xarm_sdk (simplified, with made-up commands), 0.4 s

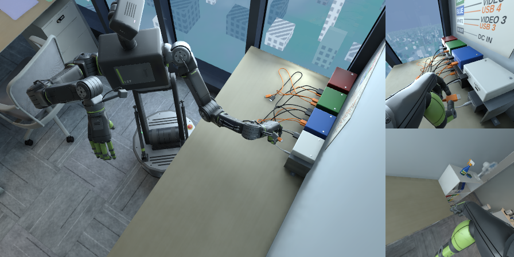R 502 -50 525, 0 0 -100, 100 0 0, 96, tips 15 -12 123, 21 106 124, 4 106 125, -13 107 122, -28 104 102. L 410 630 156, 28 39 -88, 79 -61 -2, 5, tips 17 -32 107, 18 -58 110, 7 -45 63, -10 -42 57, -22 -42 51. Base. Camera 989 278 1526, -45 -3 -89, 9 99 -8
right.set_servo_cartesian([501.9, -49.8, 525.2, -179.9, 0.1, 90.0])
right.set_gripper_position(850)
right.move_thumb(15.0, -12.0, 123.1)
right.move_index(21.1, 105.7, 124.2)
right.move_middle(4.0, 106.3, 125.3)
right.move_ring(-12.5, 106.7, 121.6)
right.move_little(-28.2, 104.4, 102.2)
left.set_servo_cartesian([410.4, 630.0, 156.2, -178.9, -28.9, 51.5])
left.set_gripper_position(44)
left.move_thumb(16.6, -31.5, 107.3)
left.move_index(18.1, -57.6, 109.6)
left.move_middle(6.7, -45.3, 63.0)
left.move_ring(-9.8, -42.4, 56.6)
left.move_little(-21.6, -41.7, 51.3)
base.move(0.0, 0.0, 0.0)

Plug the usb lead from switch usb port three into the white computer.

right.set_servo_cartesian([501.9, -49.7, 525.2, -179.9, 0.1, 90.0])
left.set_servo_cartesian([425.6, 655.5, 150.6, -180.2, -31.6, 57.6])
left.set_gripper_position(0)
left.move_thumb(16.7, -45.2, 97.5)
left.move_index(22.4, -38.2, 95.6)
left.move_middle(6.7, -45.4, 63.1)
left.move_ring(-9.9, -41.9, 56.7)
left.move_little(-20.8, -41.0, 52.0)
base.move(0.1, 0.2, 0.0)
